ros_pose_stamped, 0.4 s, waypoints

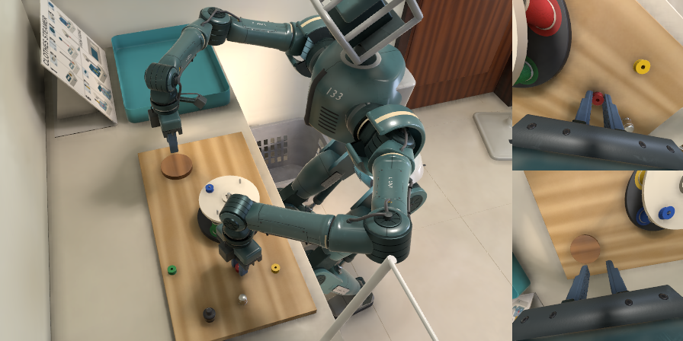R 528 -27 154, 1 0 -100, -2 100 0, 31. L 448 312 35, 0 0 -100, -35 94 0, 19. Base. Camera 602 914 1045, -21 -64 -74, -95 31 0
right_pose: {position: {x: 0.5279, y: -0.0267, z: 0.1538}, orientation: {x: -0.008, y: 1.000, z: 0.001, w: 0.004}}
right_gripper: {position: 0.0313}
left_pose: {position: {x: 0.4481, y: 0.3123, z: 0.0352}, orientation: {x: -0.176, y: 0.984, z: -0.001, w: 0.002}}
left_gripper: {position: 0.0195}
base: {forward: 0.0000, left: 0.0000, turn_left: 0.000}

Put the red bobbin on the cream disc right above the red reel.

right_pose: {position: {x: 0.5274, y: -0.0261, z: 0.1537}, orientation: {x: -0.008, y: 1.000, z: 0.004, w: 0.001}}
left_pose: {position: {x: 0.4389, y: 0.2838, z: 0.0952}, orientation: {x: -0.171, y: 0.985, z: -0.001, w: 0.001}}
left_gripper: {position: 0.0135}
base: {forward: -0.0003, left: 0.0000, turn_left: 0.000}
